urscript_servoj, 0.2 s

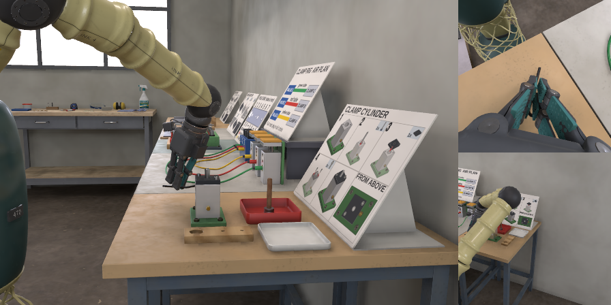R joints 134 15 56 103 -23 -65 91, 577 124 66, -35 21 -91, 58 81 -4, 5. Torso joints 425. Camera 810 -923 315, -9 98 -16, 100 9 1
servoj([2.3354, 0.2554, 0.9744, 1.8027, -0.4050, -1.1404, 1.5950])
rq_move(244)
set_torso([0.425])

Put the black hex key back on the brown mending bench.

servoj([2.3010, 0.2902, 0.9617, 1.8595, -0.3476, -0.9799, 1.6946])
rq_move(255)
